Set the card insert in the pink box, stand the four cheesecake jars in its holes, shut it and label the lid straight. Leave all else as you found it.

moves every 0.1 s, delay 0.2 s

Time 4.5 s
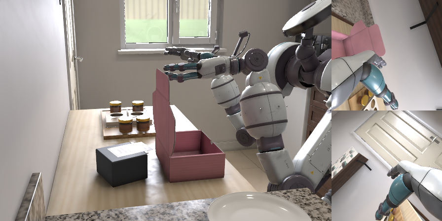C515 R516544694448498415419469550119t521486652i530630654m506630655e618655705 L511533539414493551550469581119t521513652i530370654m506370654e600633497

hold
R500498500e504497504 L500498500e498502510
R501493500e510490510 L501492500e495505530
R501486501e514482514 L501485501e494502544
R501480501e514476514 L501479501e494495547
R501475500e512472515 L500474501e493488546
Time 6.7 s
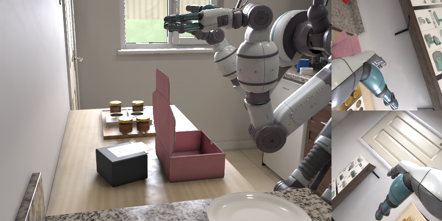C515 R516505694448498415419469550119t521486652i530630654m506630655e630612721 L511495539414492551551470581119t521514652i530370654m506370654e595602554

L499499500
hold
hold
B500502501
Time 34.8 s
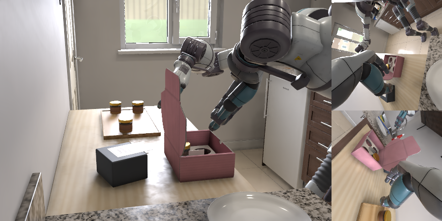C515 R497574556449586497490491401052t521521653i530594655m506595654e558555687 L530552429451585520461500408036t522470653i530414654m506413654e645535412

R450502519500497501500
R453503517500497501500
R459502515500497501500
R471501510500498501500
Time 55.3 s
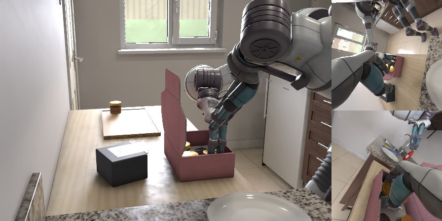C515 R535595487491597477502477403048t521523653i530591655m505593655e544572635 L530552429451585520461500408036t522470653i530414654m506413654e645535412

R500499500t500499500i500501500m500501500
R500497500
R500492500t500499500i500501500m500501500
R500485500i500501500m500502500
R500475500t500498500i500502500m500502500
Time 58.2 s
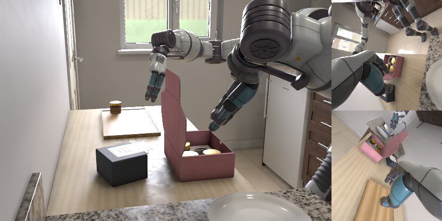C515 R486572583471595493498492400053t521521654i530595655m506595655e565540701 L530552429451585520461500408036t522470653i530414654m506413654e645535412

R464501542502502503500e503495504
R464502542502502503500e502495503
R464501542503501504500e500496501
R465502542503501504500e498498499
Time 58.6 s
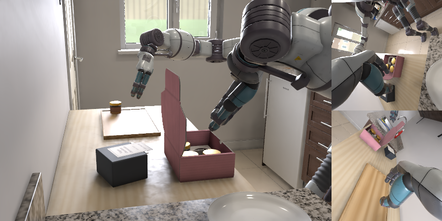C515 R470572601467594497498496400053t521521654i530595655m506595655e567539704 L530552429451585520461500408036t522470653i530414654m506413654e645535412

R465501542503502503500
R466501540503502503500
R470501535503501503500
R478501525
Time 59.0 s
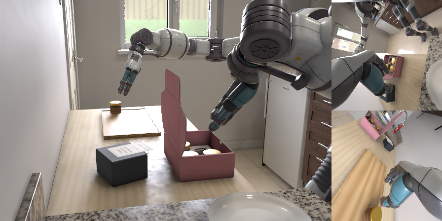C515 R453573622462593500496499400053t521521654i530595655m506595655e566538703 L529552429451585520461500408036t522470653i530414654m506413654e645535412

R487501515502501502500
R494500506
R498499502
hold
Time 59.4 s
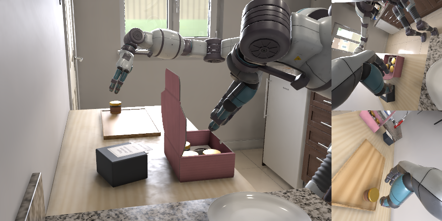C515 R443573633460592503495501400053t521521654i530595655m506595655e564538701 L529552429451585520461500408036t522470653i530414654m506413654e645535412

hold
R500506501t500499500i500501500m500501500
R500513503t500495500i500505500m500505500
R500524504
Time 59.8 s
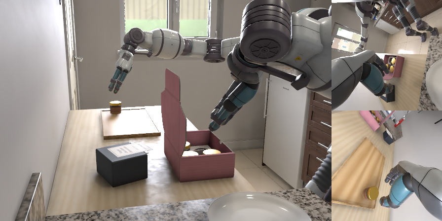C515 R443573634459591504494502400053t521521654i530595655m506595655e564538701 L530552429451585520461500408036t522470653i530414654m506413654e645535412

R500531505e505506503
R500531503e504506502
R500526502e502506500
R500519500
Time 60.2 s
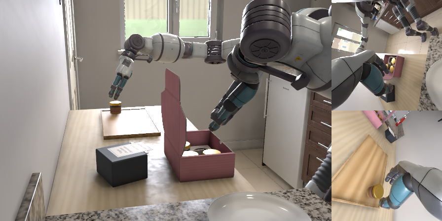C515 R443580635459591504494502400062t521517654i530599655m506599655e565541701 L530552429451585520461500408036t522470653i530414654m506413654e645535412

R500513500
R500507500
R500503500
hold
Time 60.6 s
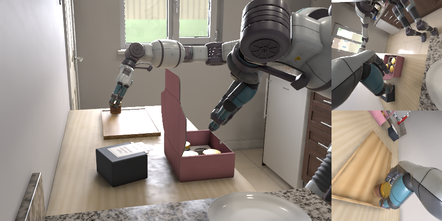C515 R443590636459591504494502400063t521516654i530600655m506600655e566543701 L529552429451585520461500408036t522470653i530414654m506413654e645535412

hold
Rt500504500i500498500m500498500
Rt500507500i500495500m500494500
Rt500510500i500491500m500491500
Rt500505500i500495500m500494500
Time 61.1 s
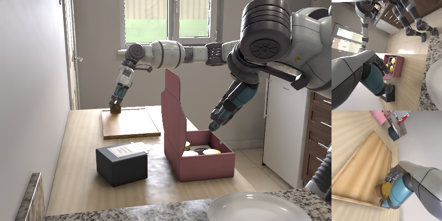C515 R443592635459591504494502400060t521518654i530598655m506599655e566543701 L530552429451585520461500408036t522470653i530414654m506413654e645535412

Rt500499500i500495500m500500499
Rt500503499i500498499m500498499
Rt501510498i499495499m500496499
Rt501516497i499493498m500495499
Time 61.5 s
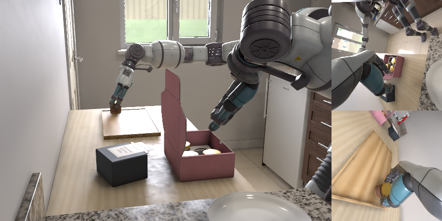C515 R443592635459591504494502400050t521522654i530593655m506593655e566543701 L530552429451585520461500408036t522470653i530414654m506413654e645535412

R500499500i500492499m500495499
R500494500i500491499m500494499
R500486500
R500474500
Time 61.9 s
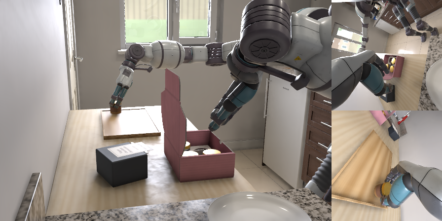C515 R443592636459591504494502400047t522524653i530592654m506593654e566543701 L529552429451585520461500408036t522470653i530414654m506413654e645535412

R501465499
R505462494500500499500
R511466486
R520478474e504490507
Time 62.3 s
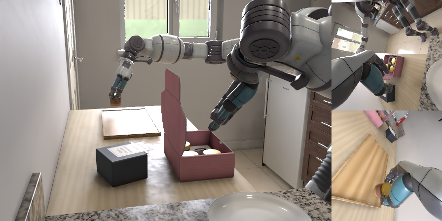C515 R443580635459591504494502400047t522524653i530592655m506593655e565540701 L529552429451585520461500408036t522470653i530414654m506413654e645535412

R529490463
R534497458
R535498457499499500500
R535499458
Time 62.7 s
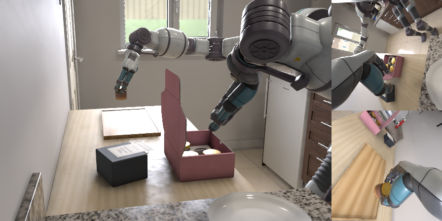C515 R451572625460591504494502400047t522524653i530592655m506593655e566537704 L529552429451585520461500408036t522470653i530414654m506413654e645535412

R534498459
R534498458e498499498
R534498458e496499496
R534497458e494503493
